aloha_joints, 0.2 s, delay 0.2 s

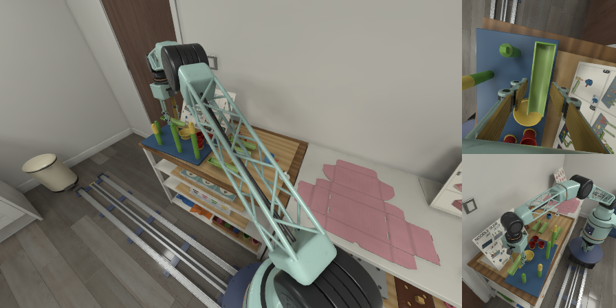R joints -13 61 43 0 76 -31, 1059 235 124, -1 -1 -100, 70 -72 0, 58. Torso joints 31. Base. Head -20 43. Camera 58 182 666, 69 -25 -68, -34 -94 0
[-0.226, 1.066, 0.753, -0.004, 1.329, -0.542, 0.33, 0.031, 0.000, 0.000, 0.000, -0.348, 0.752]

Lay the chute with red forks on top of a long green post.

[-0.212, 1.011, 0.800, -0.017, 1.363, -0.553, 0.33, 0.031, 0.000, 0.000, 0.000, -0.349, 0.752]
